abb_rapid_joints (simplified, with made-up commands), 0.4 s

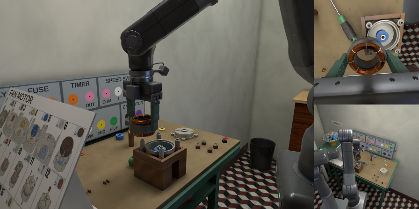R joints -17 35 89 0 56 -57, 538 79 178, 0 -1 -100, -96 27 0, 80. Torso joints 503. Base. Camera 243 608 381, 41 -88 -24, -91 -42 -1
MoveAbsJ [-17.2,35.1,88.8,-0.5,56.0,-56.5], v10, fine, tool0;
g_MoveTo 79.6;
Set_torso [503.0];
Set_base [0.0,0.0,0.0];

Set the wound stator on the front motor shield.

MoveAbsJ [-18.2,30.4,97.6,-0.5,52.1,-55.5], v150, fine, tool0;
g_MoveTo 69.5;
Set_base [-0.1,-0.1,0.0];
